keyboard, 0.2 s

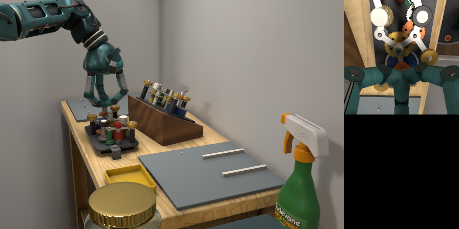R -168 298 933, 0 100 1, -100 0 10, 0, tips 0 -4 137, 6 4 136, 0 0 122. Base. Camera 379, 0 32 95, 100 -1 0

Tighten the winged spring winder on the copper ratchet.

> a1 f1 e8 z10 thumb 0 1 -1 middle 1 -1 -1
